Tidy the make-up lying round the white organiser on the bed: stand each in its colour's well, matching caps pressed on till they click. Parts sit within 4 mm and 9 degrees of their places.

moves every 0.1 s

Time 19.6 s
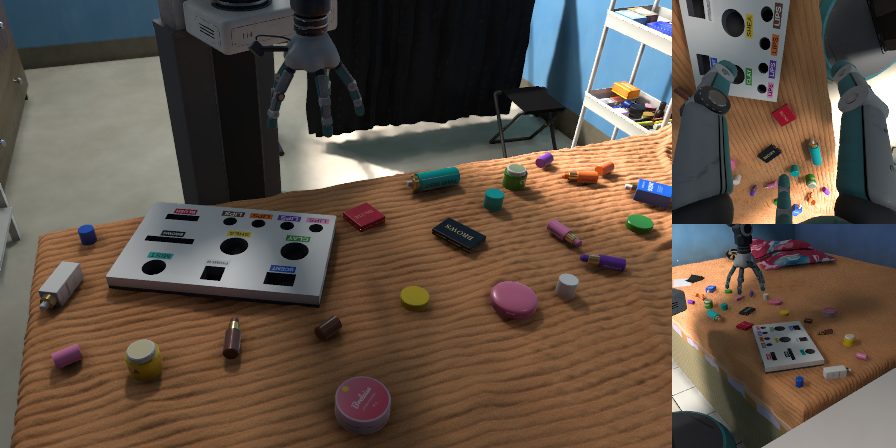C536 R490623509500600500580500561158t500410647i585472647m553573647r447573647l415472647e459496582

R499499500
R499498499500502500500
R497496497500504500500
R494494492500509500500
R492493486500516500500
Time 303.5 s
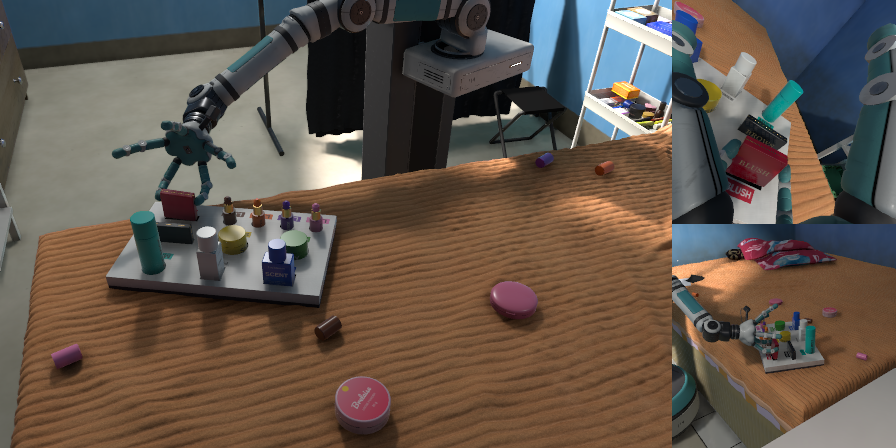C536 R422655498489518402405526516158t500381627i612464629m569595629r464552646l438478647e510602606

R503500499499500499500
R502500501498500499500
R501502504495500499500
R499503507492500498500
R498504509490500497500
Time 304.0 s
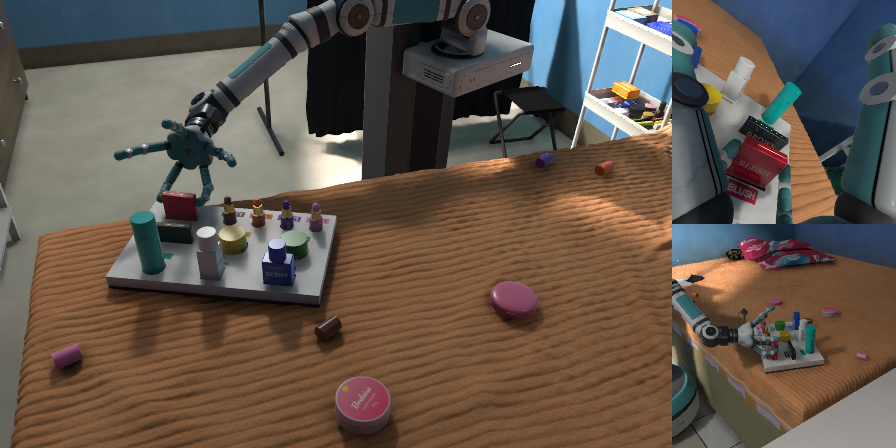C536 R422656500489510401406530513158t500381627i612464629m569595629r464552646l438478647e510605606

R498503509491500497500
R499503506494500498500
R500502503496500499500
R500505502
R500506501
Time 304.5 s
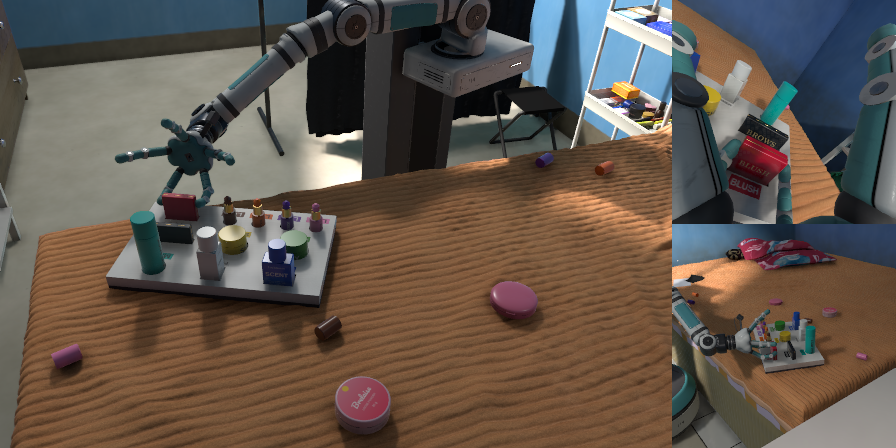C536 R421658503489501401407534510158t500381627i612464629m569595629r464552646l438478647e508611608

R501505501
R501505501
R501503501
R501501500
hold
hold
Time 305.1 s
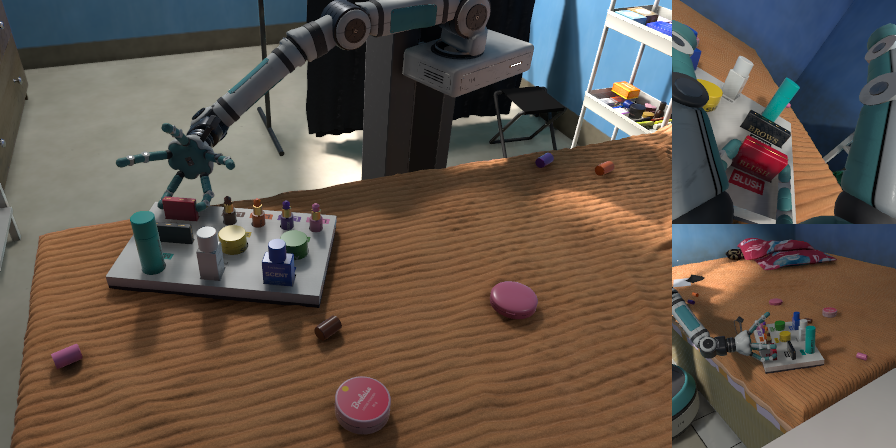C536 R421661503489501401407534510158t500381627i612464629m569595629r464552646l438478647e508614608

Rr494509500l491497500
Rr491513498l489496499
Rr489515497l486496498
Rr491512498l488497498
Rr496504501l494499500
Rr499500502l499501501
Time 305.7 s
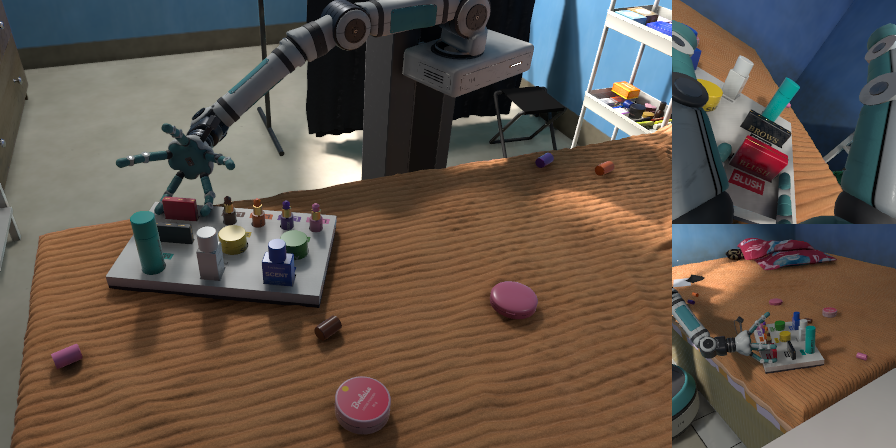C536 R421661503489501401407534510158t500381627i612464629m569595629r452567644l422474646e508614608

Rr501497503
hold
Rr501498501
hold
hold
R501496505
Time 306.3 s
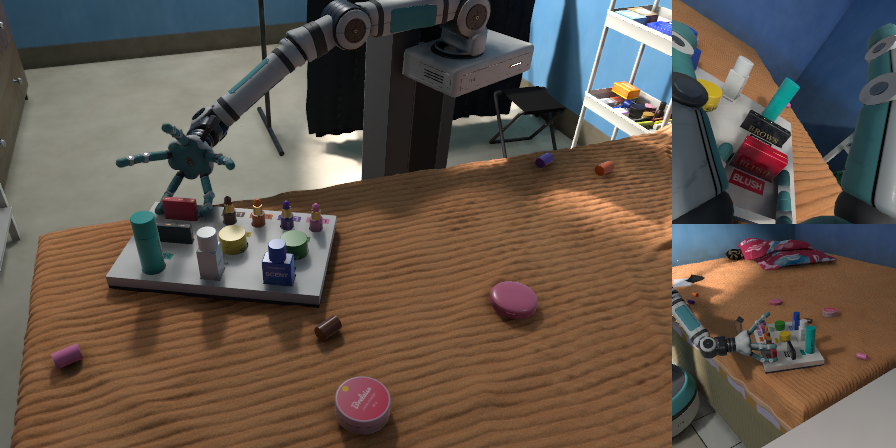C536 R421661503489501401407534510158t500381627i612464629m569595629r453564647l424475647e508614608

R502493510
R503488516
R505484518500499501500
R511478510501496504500
R520474498502494506500
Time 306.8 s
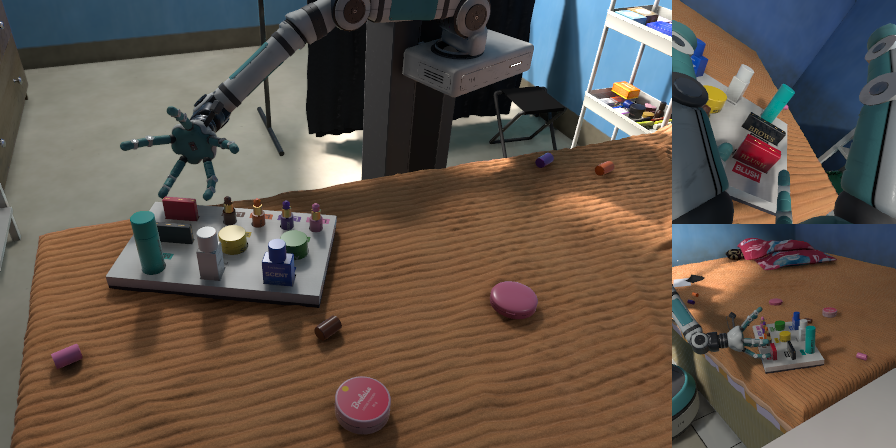C536 R423654510491501400405532509158t500381627i612464629m569595629r453564647l424475647e508602611

R533473485504491510500
R544475476505488513500
R550478472504486514500
R552481472504485514500
R553484473503485515500
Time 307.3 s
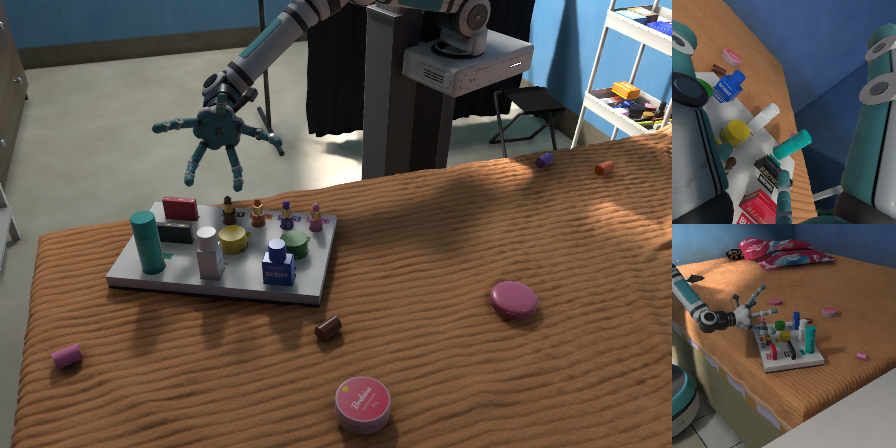C536 R447642498512509401401509489158t500381627i612464629m569595629r453564647l424475647e515586606

R554486474503485515500
R555488476502485515500
R556488477502485515500
R557489479501485515500
R558490482501484515500
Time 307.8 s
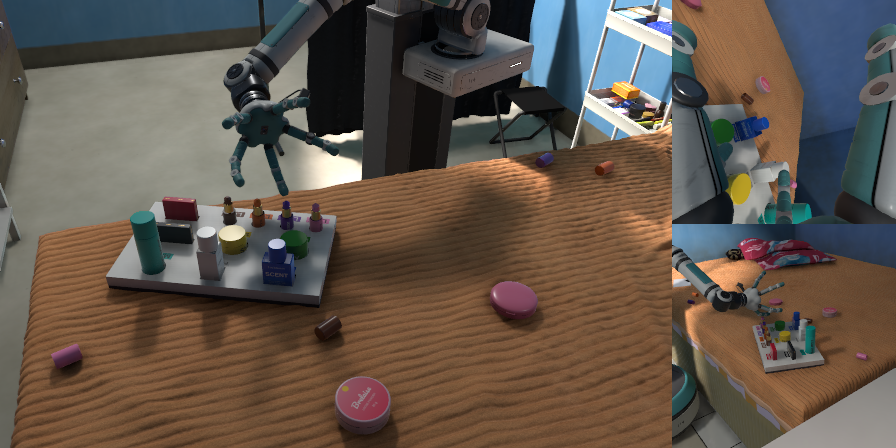C536 R478635484535520408409481462158t500381627i612464629m569595629r453564647l424475647e526576599

R559492484500483515500
R559492486499483515500
R559493488499483515500
R559494490499483515500
R559495493498483515500
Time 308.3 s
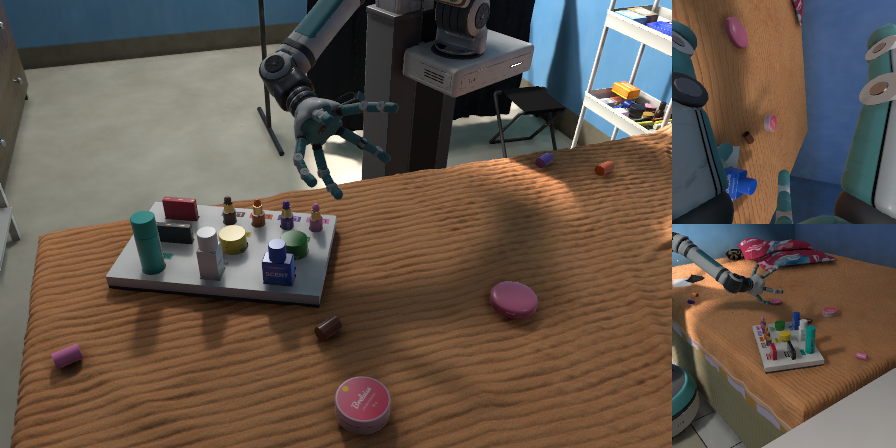C536 R511633477554532422435458437158t500381627i612464629m569595629r453564647l424475647e538568594

R559495495497482515500
R560496498497481515500
R560496500497481515500
R559496502496480515500
R558497505495480515500
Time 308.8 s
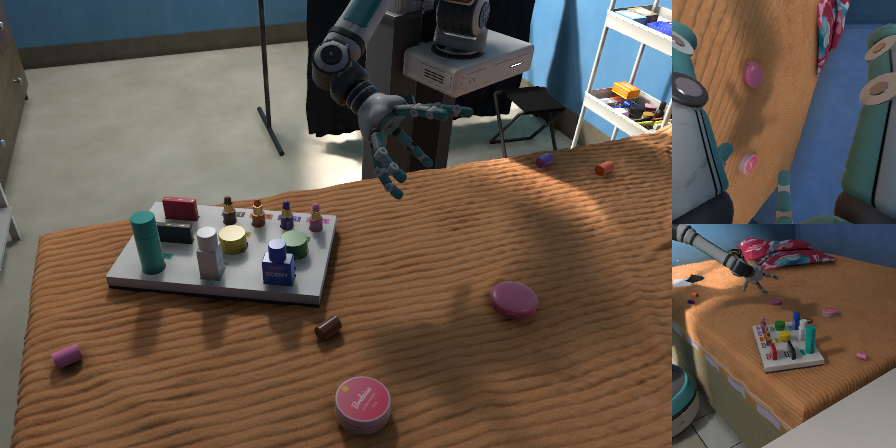C536 R544631476567546442476439424158t500381627i612464629m569595629r453564647l424475647e551560592

R557499507495479514500
R557498509495479514500
R556499512494478514500
R555499515493478514500
R553500516493478513500
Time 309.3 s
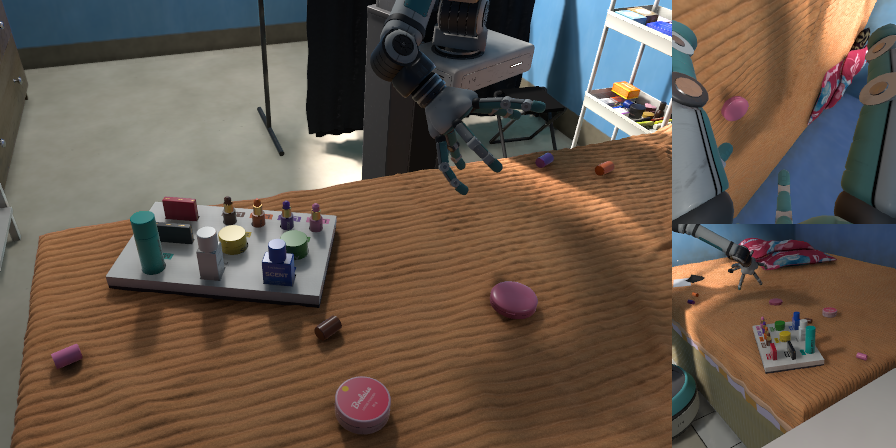C536 R575632482572560464524431432158t500381627i612464629m569595629r453564647l424475647e564554592

R552500518493477513500
R550501520493476512500
R548500522492476512500
R546501523492475512500
R545501524492475512500
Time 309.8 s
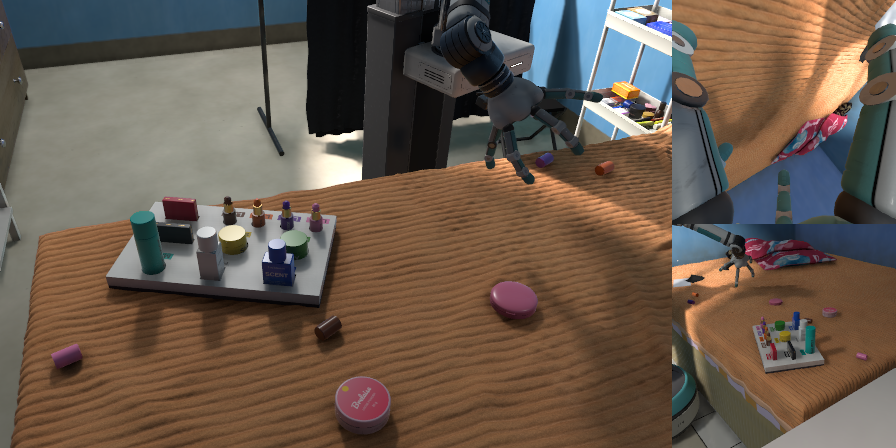C536 R602633493567573486565434463158t500381627i612464629m569595629r453564647l424475647e577548594

R543502525492475511500
R541502527491474510500
R538503528491473510500
R536504528492474510500
R535504527491474509500
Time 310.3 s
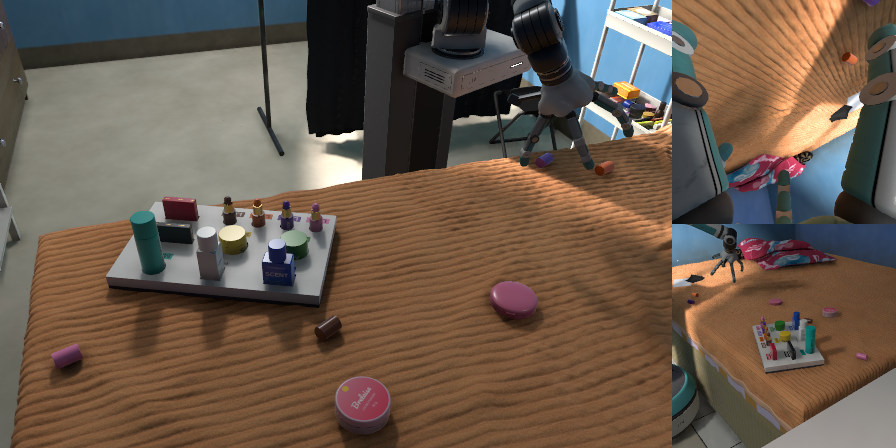C536 R624636508553585503584447511158t500381627i612464629m569595629r453564647l424475647e588543600

R533504528491473509500
R530504528492472509500
R528505528492473508500
R527506528492473508500
R525507528492472508500
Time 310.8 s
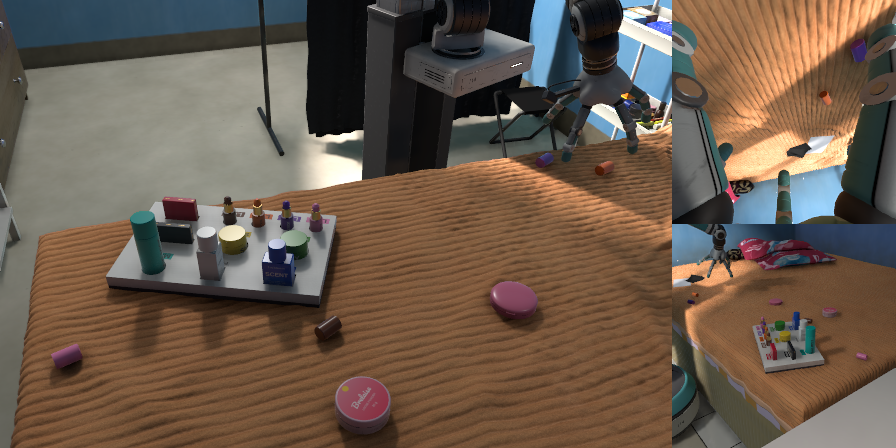C536 R641639523533594511572467561158t500381627i612464629m569595629r453564647l424475647e597540607

R523508527492472507500
R522509527492472507500
R521511527492472507500
R520512526492472507500
R518515526493472506500
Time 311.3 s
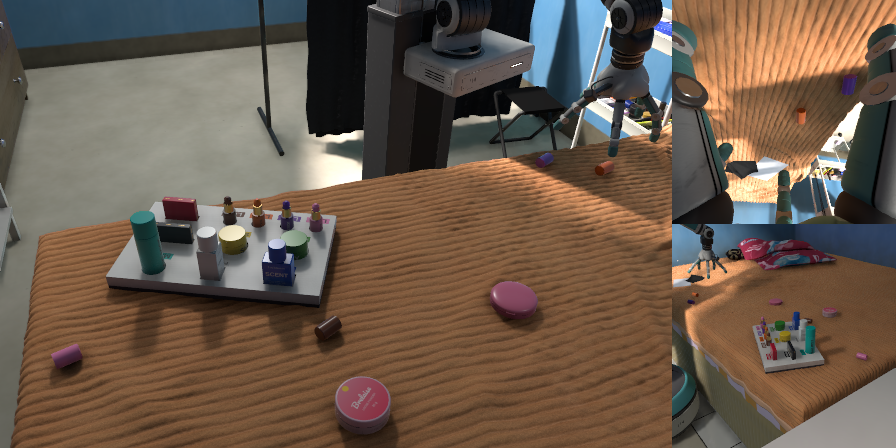C536 R652646538514599509532487594158t500381627i612464629m569595629r453564647l424475647e604538614

R517519526493472506500
R515527526493472506500
R512533526494473505500
R507537522496480503500
R502537517497488502500
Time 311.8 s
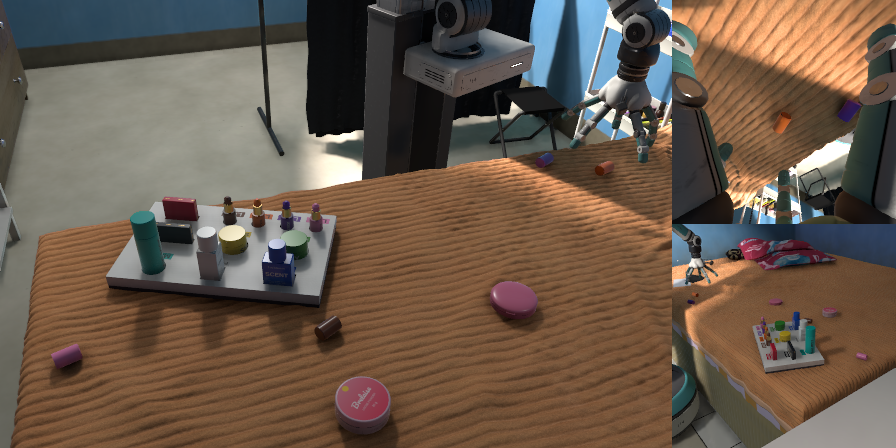C536 R660662551501600501483499599158t500381627i612464629m569595629r453564647l424475647e610539616

R498528511499494501500
R497517506500498500500
R498507502
hold
R499499500
hold
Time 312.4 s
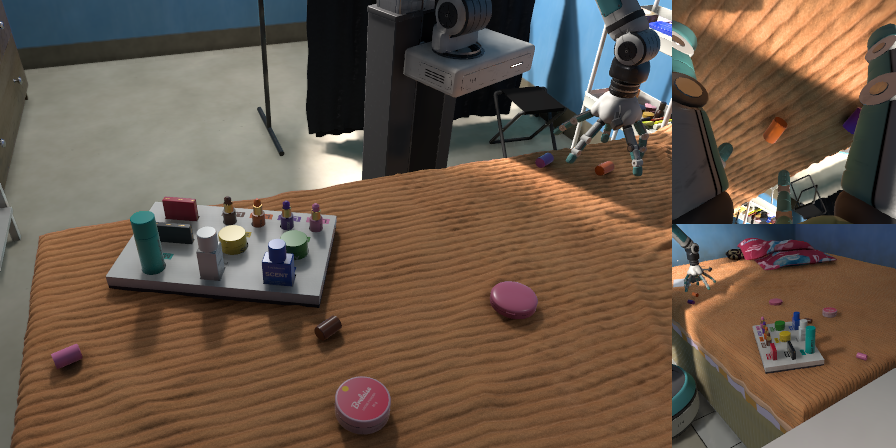C536 R659671554500600500478500598158t500381627i612464629m569595629r453564647l424475647e613540614

hold
hold
R498499501
R497499501
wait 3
Rm498497502r509488502l513505502
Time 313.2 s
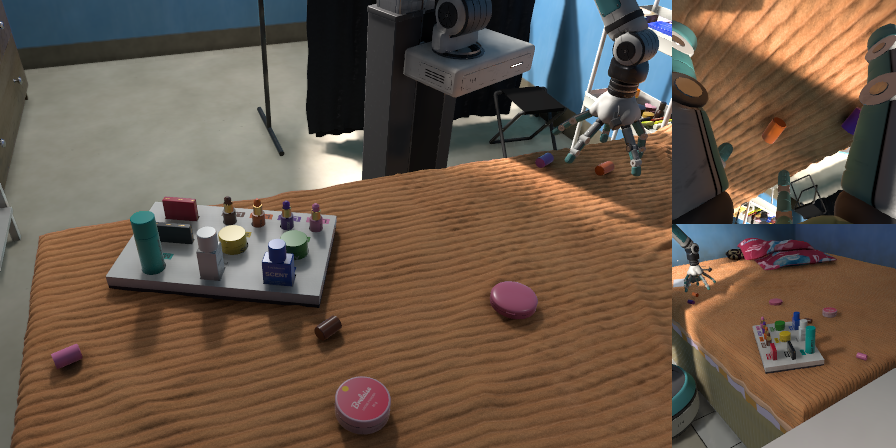C536 R659671554500600500478500598158t500381627i612464629m569595629r454564647l424475647e613540615

Rm490486511r511484502l518506502
Rm490486511r511484502l518506502
Rm490486510r511484500l518506500
Rm489485509r509487499l517505499
Rm489485507r508490498l514504498
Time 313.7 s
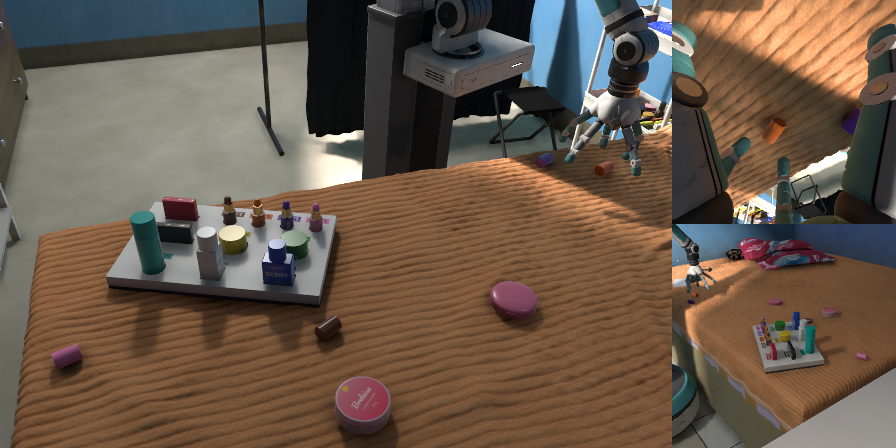C536 R659671554500600500478500598158t500381627i612464629m555576644r470541648l451484648e613540615

Rm490486506r505494498l509503498
Rm493490503
Rm494492501
Rm495493500
Rm496494500
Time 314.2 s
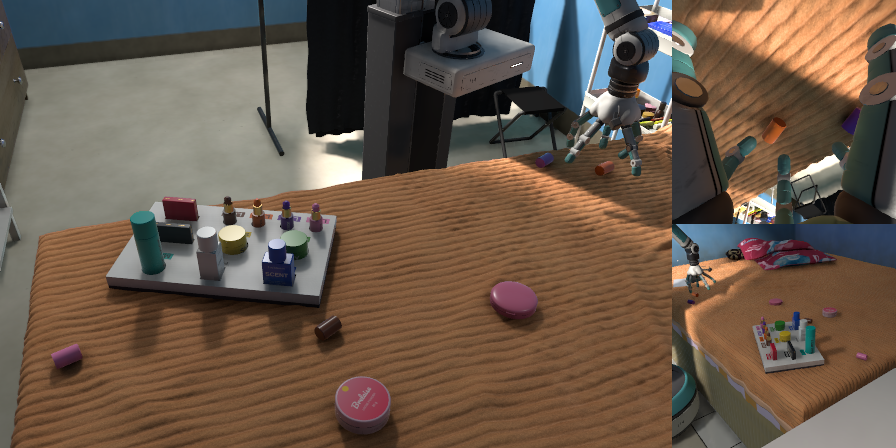C536 R659671554500600500478500598144t500381627i612464629m544560647r473537647l457486646e613540615

Rm496494500
R499500500500499500500m496494499
R499504500500498500500m496495499
R500508501500496500500
R501514503500493499500
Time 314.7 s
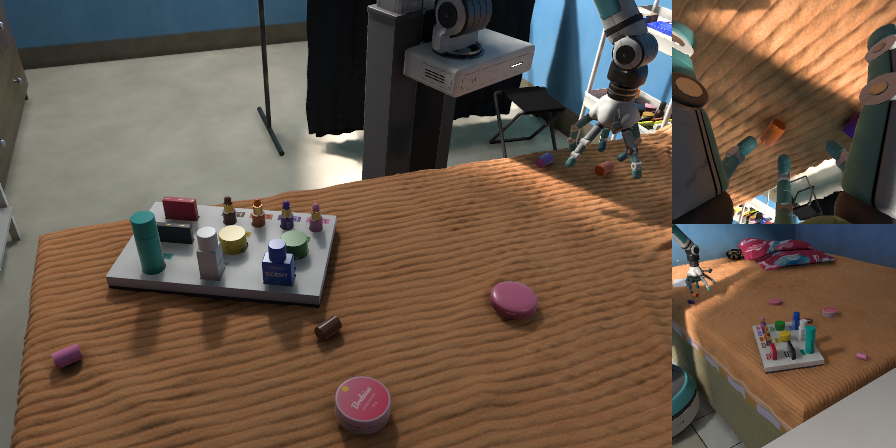C536 R659673555500600500473500596138t500381627i612464629m539553647r473537647l457486646e614541614

R502519503500492499500
R501519502500495500500
R500516501
R499512500
R498508500
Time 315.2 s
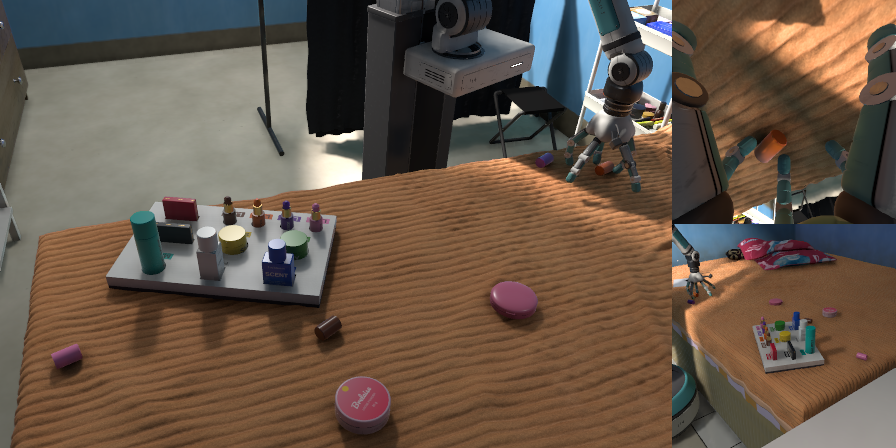C536 R660683555500600500467500595138t500381627i612464629m538553646r473537647l457486646e617544609

hold
R499500500
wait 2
Rr507491500l510503500
hold
Rr507491500l510503500
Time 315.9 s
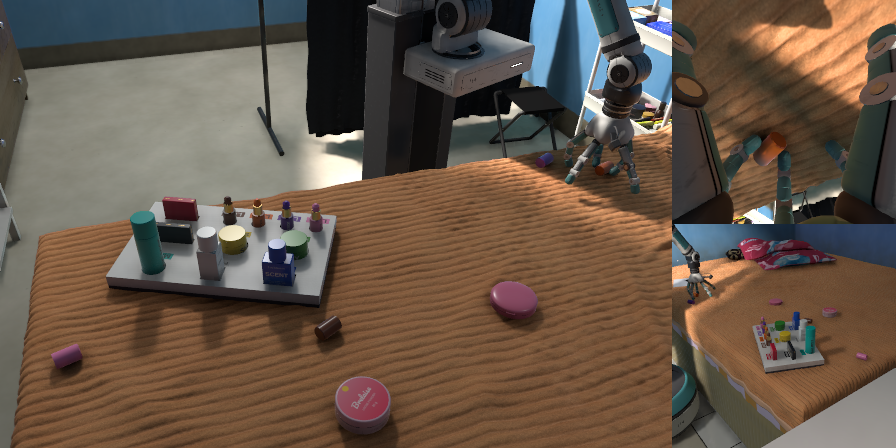C536 R660683555500600500467500595132t500381627i612464629m538553646r479530647l465488646e618545609

Rr503495500l506502500
hold
Rl503501500
Rr501497499l503502500
Rl504503500
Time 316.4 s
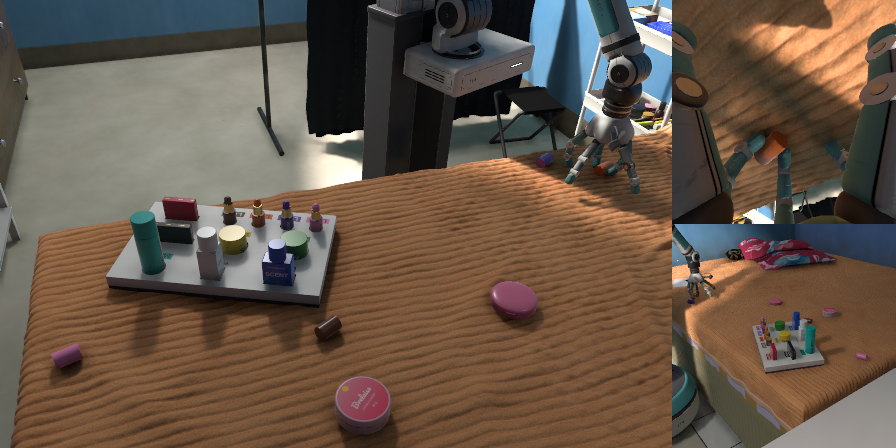C536 R660683555500600500467500595130t500381627i612464629m538553646r481527647l469489647e618545609

Rr501496498
Rr501495498l503504499
Rr500495498l501505498
hold
hold
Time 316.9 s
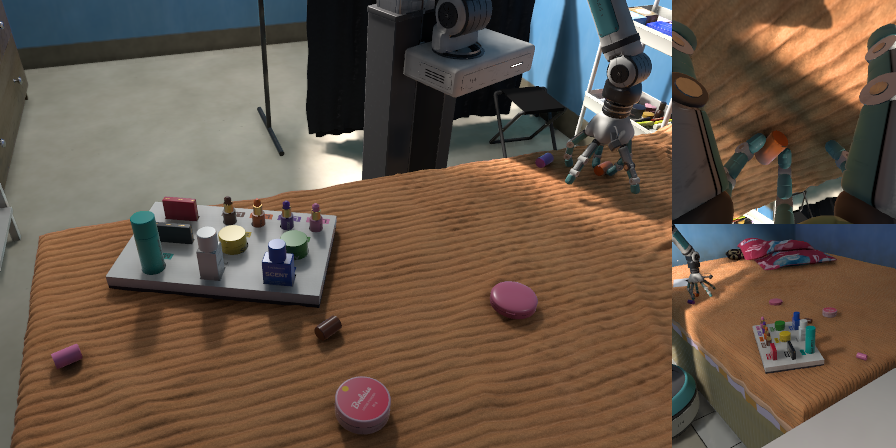C536 R660683555500600500467500595128t500381627i612464629m538553646r482526646l469490647e618545609

R499494500
R499488500
R499480501
R499475501
R500476500
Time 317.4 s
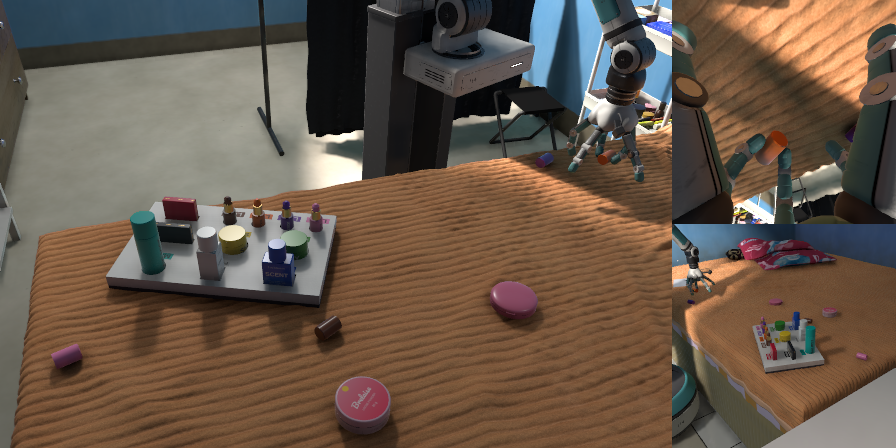C536 R660674555500600500467500595128t500381627i612464629m538553646r482526646l469490646e615542613

R499482500
R499490500
hold
hold
hold
R498495499500502499500
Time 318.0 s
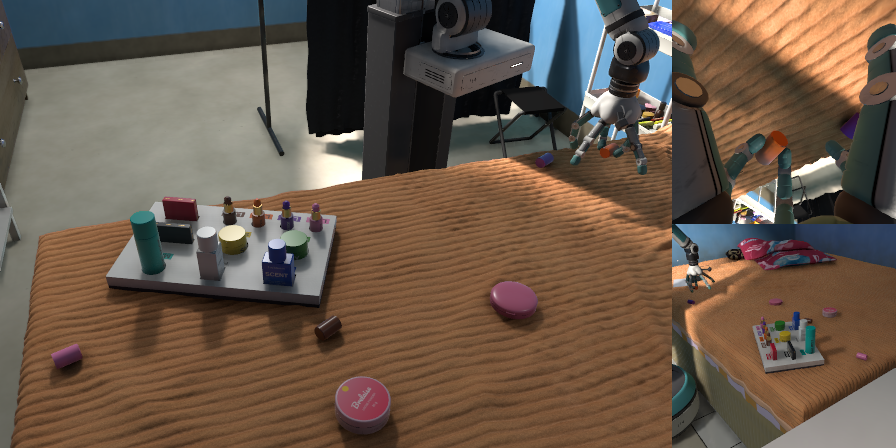C536 R660671555500600500467500595128t500381627i612464629m538553646r482526646l469490646e613540615

R497491497501506499500
R494491494503513498500
R491493491504519496500
R489494488506524495500
R488495486507527494500
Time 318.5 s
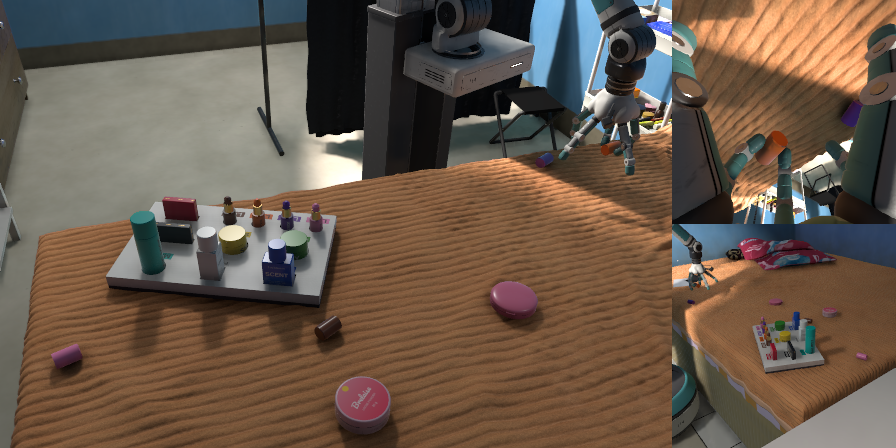C536 R657667551506600506495495600128t500381627i612464629m538553646r482526646l469490647e610540613

R487496484507529494500
R487497483508529494500
R487497482508529494500
R487497482508529494500
R486497482508529493500
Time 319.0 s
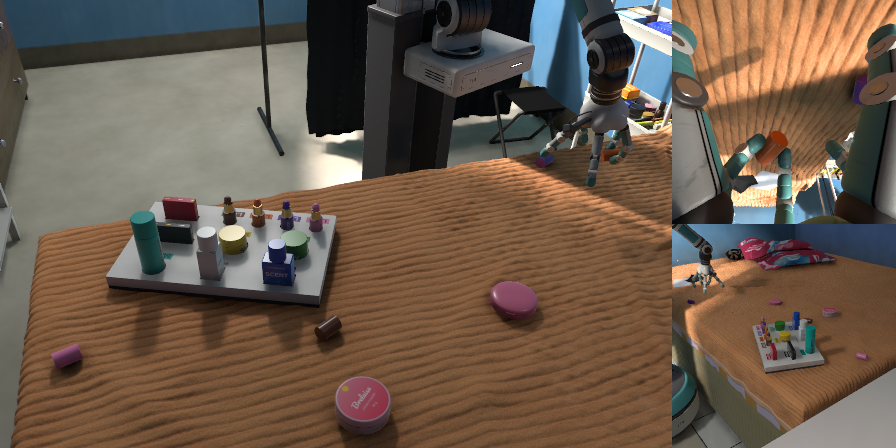C536 R650665542523597512547478585128t500381627i612464629m538553646r482526646l469490647e604541607

R485497480508529493500
R484496478508528493500
R484496478508528493500
R483496478509528492500
R482495477509528492500
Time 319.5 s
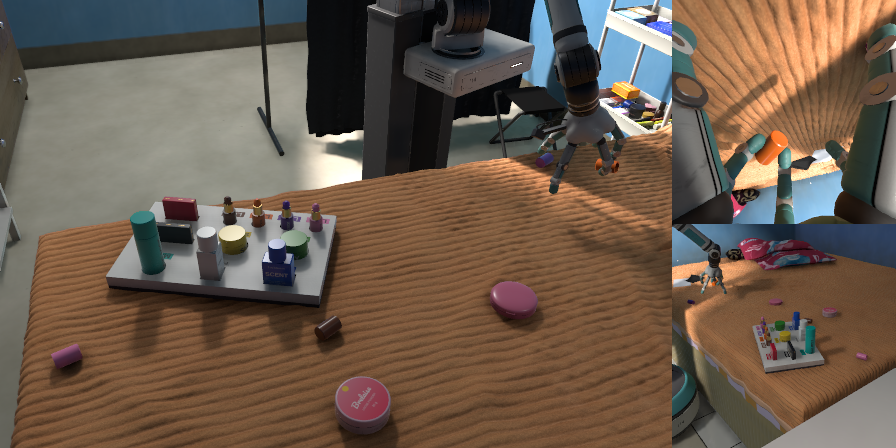C536 R643664530543590510579458544128t500381627i612464629m538553646r482526646l469490647e598544601

R480495476509528492500
R478495476509528491500
R477494474509527490500
R475493474509527490500
R473494474509527490500
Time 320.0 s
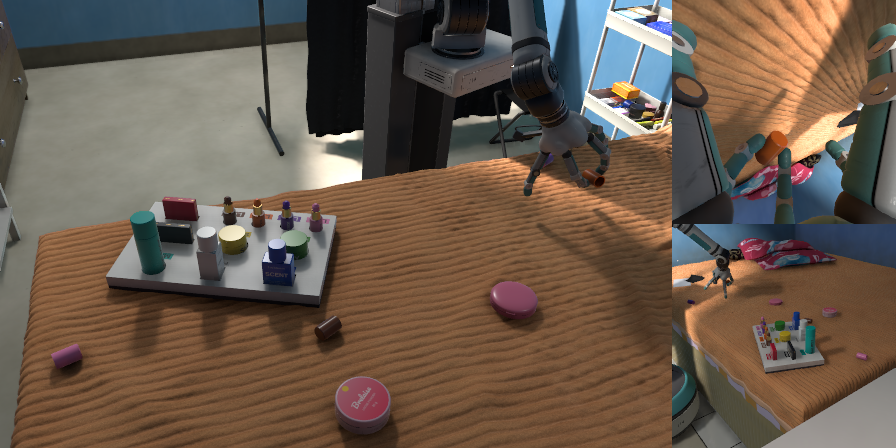C536 R631661515560580498580440491128t500381627i612464629m538553646r482526646l469490647e589546596

R471493474509527490500
R468493474509527489500
R466494475508526488500
R464493475508526487500
R462492475508525487500
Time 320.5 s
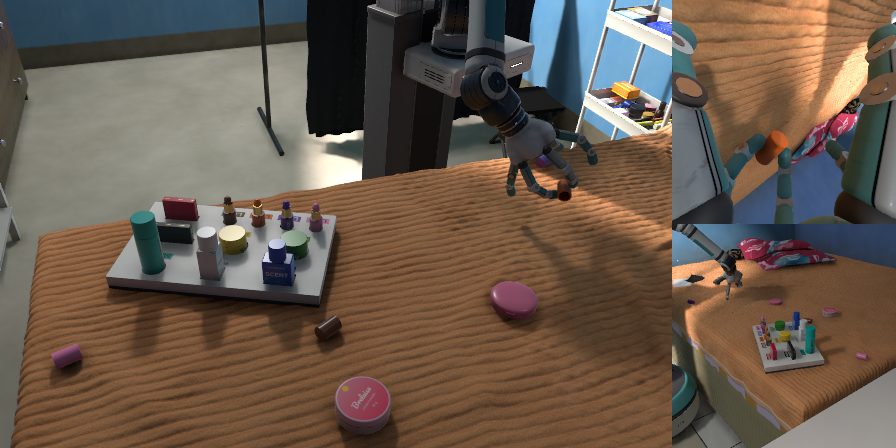C536 R613657500570568477548431445128t500381627i612464629m538553646r482526646l469490647e579550592

R460492476508525487500
R458492477508525486500
R455493479507524486500
R453493481506524486500
R451493483506523485500
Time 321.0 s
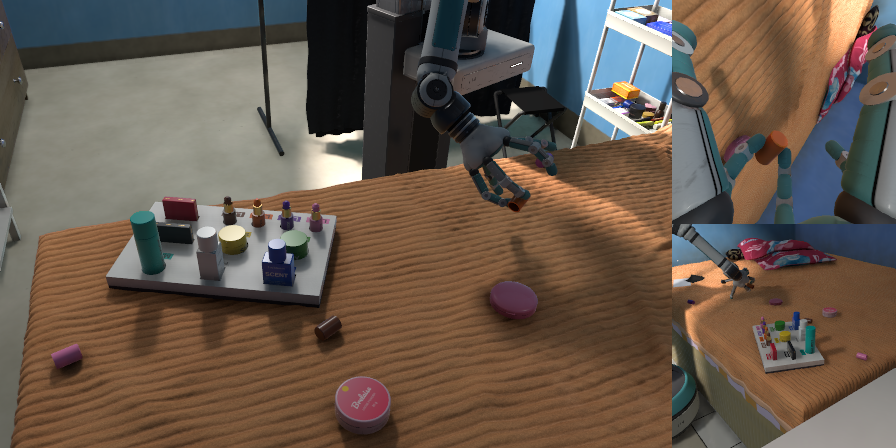C536 R589653487570554453498435424128t500381627i612464629m538553646r482526646l469490647e568553591

R449492484505523484500
R447492486505522484500
R447493489504522484500
R446493491503521484500
R444494493503521484500
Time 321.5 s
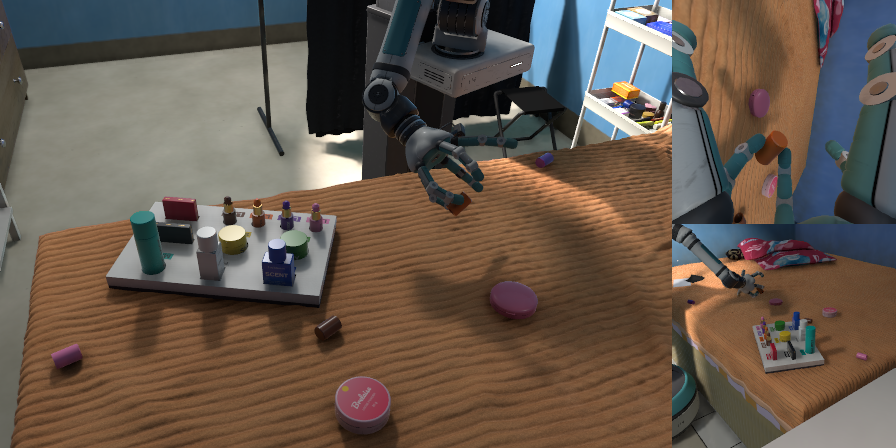C536 R560649478560539430449451429128t500381627i612464629m538553646r482526646l469490647e557557591

R443495496503520484500
R443494498502520484500
R442495501501520484500
R441496504500519484500
R441496507499518484500
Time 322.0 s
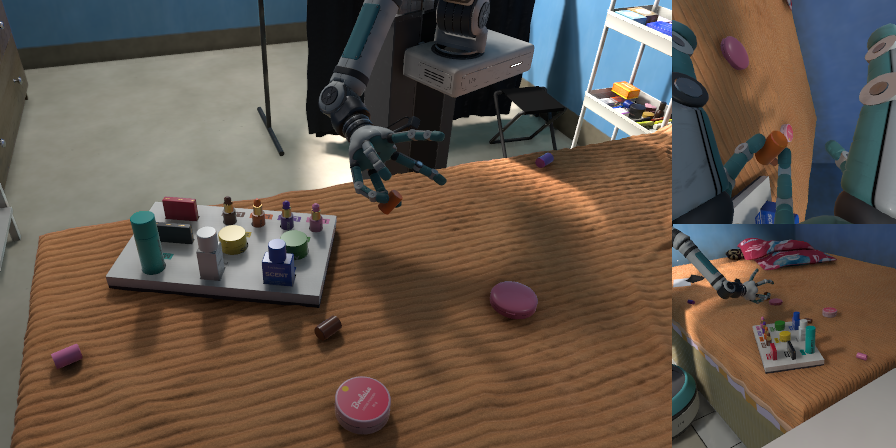C536 R527647477540526412415476454128t500381627i612464629m538553646r482526646l469490647e546562593

R442497509498518484500
R442497511498518484500
R442499514498517484500
R442499517497517485500
R443501519496517485500
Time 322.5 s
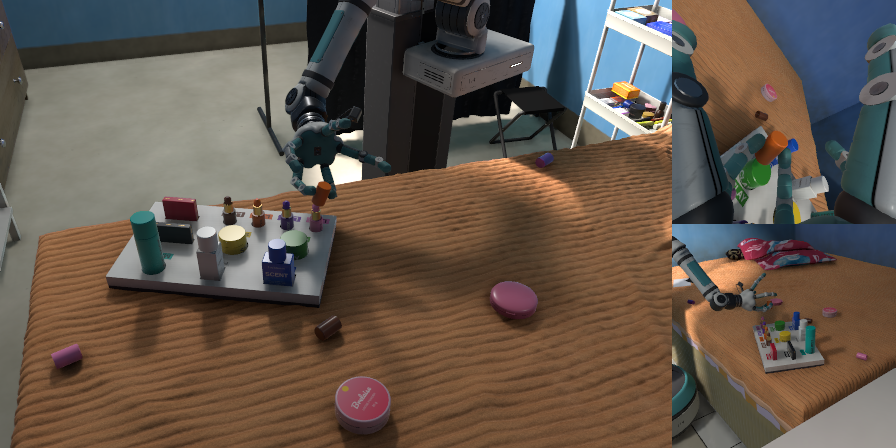C536 R493646484515514402401504485128t500381627i612464629m538553646r482526646l469490647e535566597

R444502522495516485500
R447504524495515486500
R453505522495514488500
R462506519496511490500
R476507514497507493500
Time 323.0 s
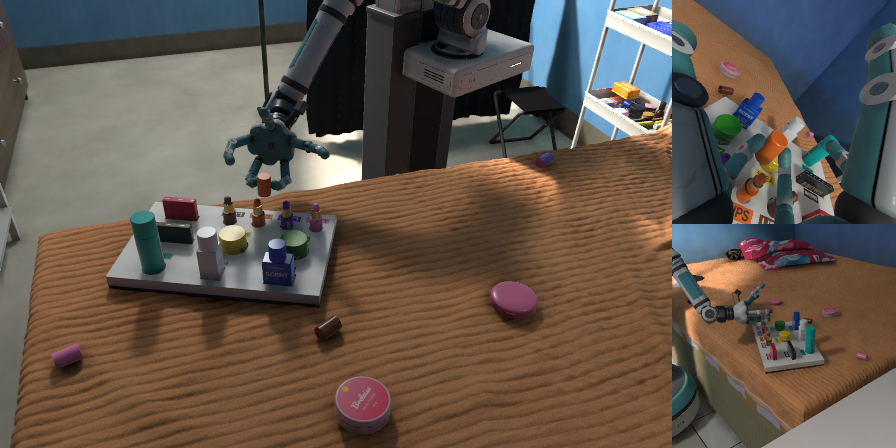C536 R465648495492504400405528509128t500381627i612464629m538553646r482526646l469490647e526572602

R487507509498505497500
R495504504
R500501501500501500500
hold
hold
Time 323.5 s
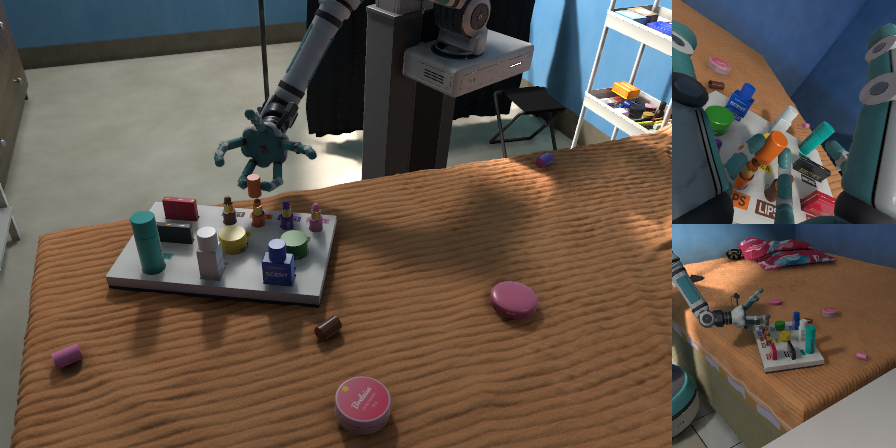C536 R461650498487503401406532513128t500381627i612464629m538553646r482526646l469490647e525574602

hold
hold
R502499500
R503499500
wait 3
R500503501501500500500
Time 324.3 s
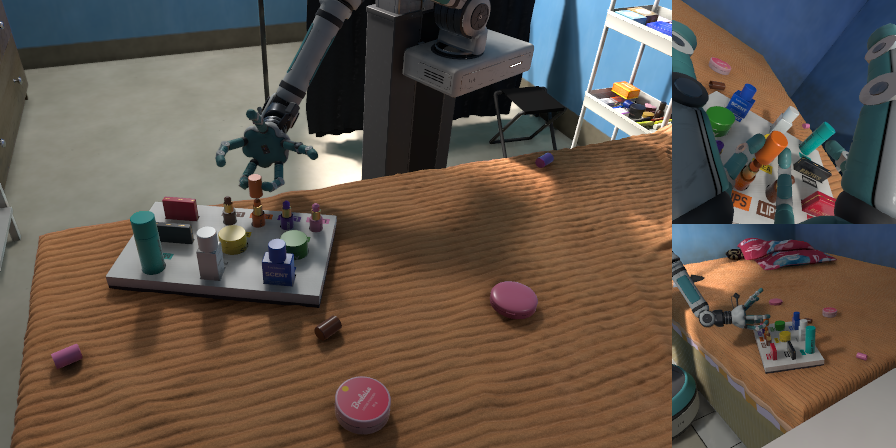C536 R462650497487503401406531513128t500381627i612464629m538553646r482526646l469490647e525574602

R500508501
R501512501
R501513501
R501512500
R500512500
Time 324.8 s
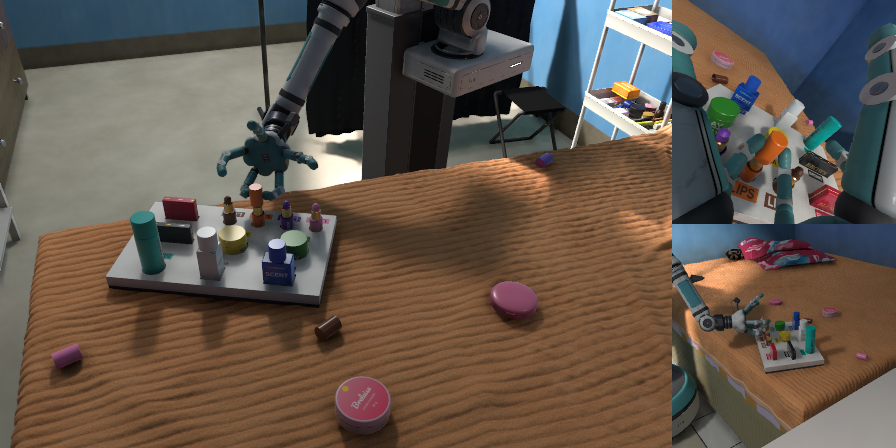C536 R462657498487504401406531513128t500381627i612464629m538553646r482526646l469490647e523578601

R501512500
R501509501
R501505501
hold
hold
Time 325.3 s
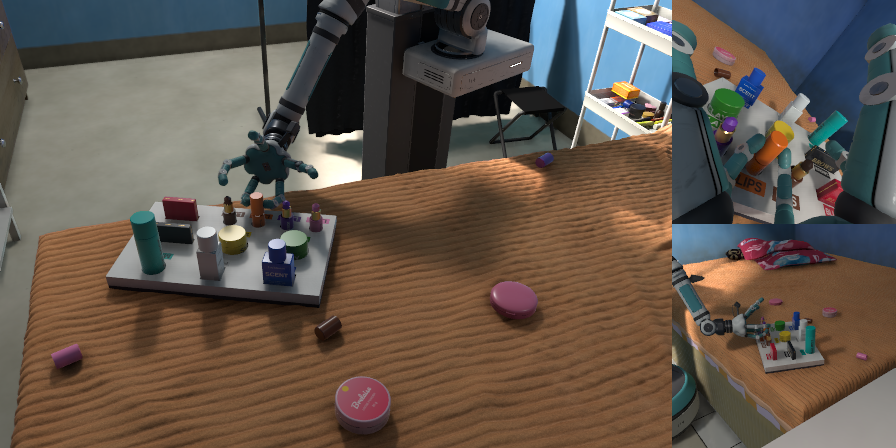C536 R462661498487504401406531513128t500381627i612464629m538553646r482526646l469490646e522581600

hold
Rr494508499l490497499
Rr495507498l492497498
hold
Rr494509500l490497500
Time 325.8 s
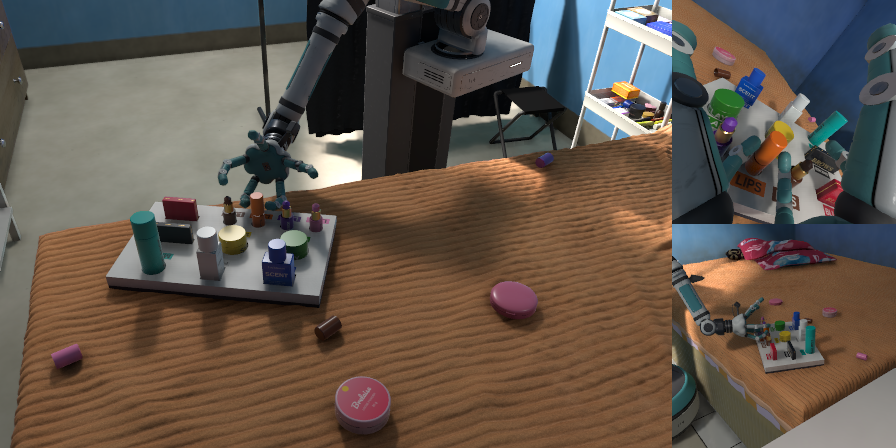C536 R462661498487504401406531513133t500381627i612464629m538553646r478532644l462488645e522581600

Rr495505502l494498501
Rr497503502l497499501
Rr499500502l500500501
hold
hold
R501496505
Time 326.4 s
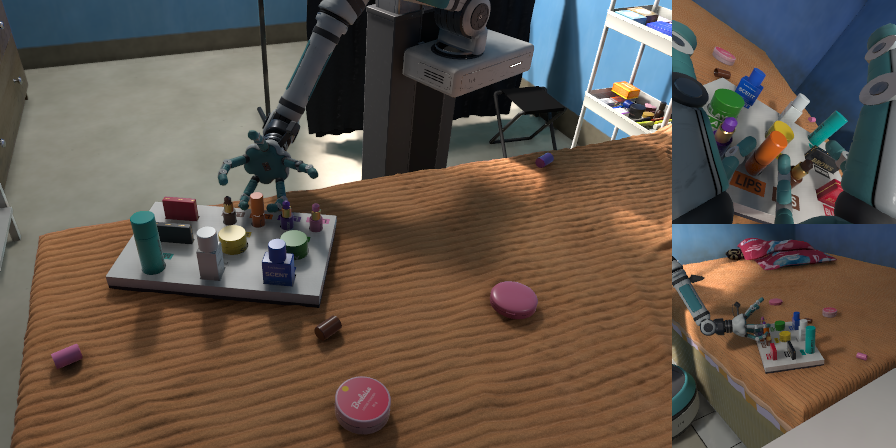C536 R462661498487504401406531513137t500381627i612464629m538553646r474536646l457486646e522581600

R502492511
R503487517
R506483519501499501500
R515477513502495503500
R527474504502491505500
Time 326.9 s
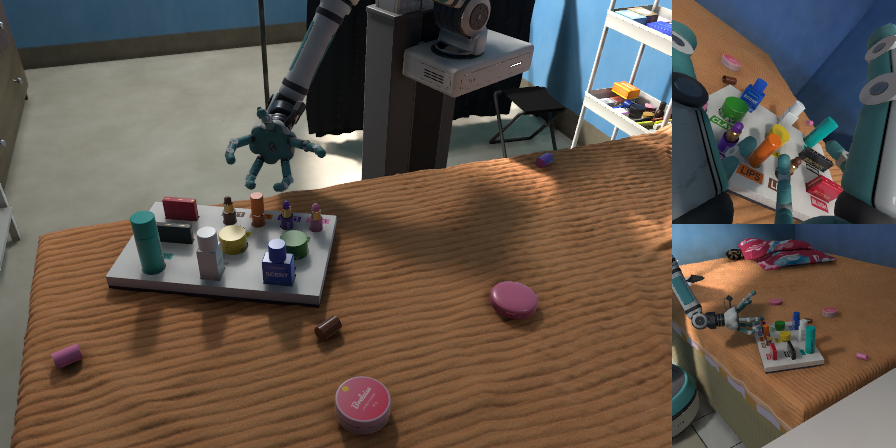C536 R465654505490505401405529511137t500381627i612464629m538553646r474536646l457486646e524572605

R541475495503488508500
R552479489505485511500
R557483488505483512500
R559487488504483512500
R559490490504483512500
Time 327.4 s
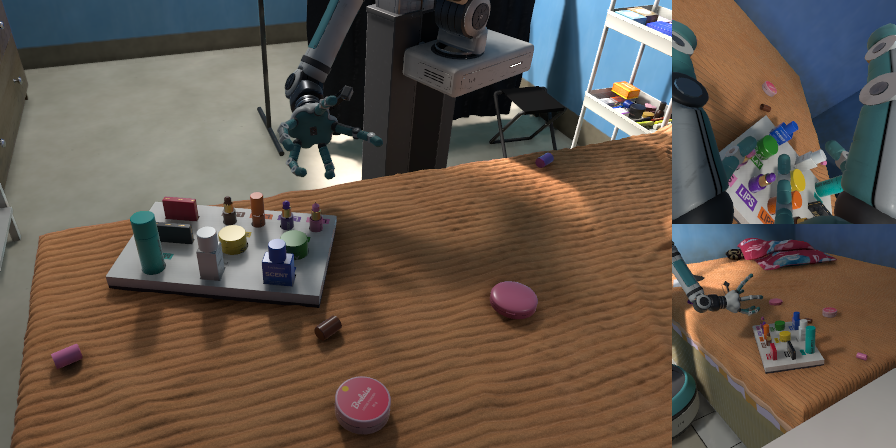C536 R497643500518514403402508483137t500381627i612464629m538553646r474536646l457486646e536559606

R560491492504482512500
R560493494504481512500
R560495496503481513500
R559497499502481513500
R559498502502480513500
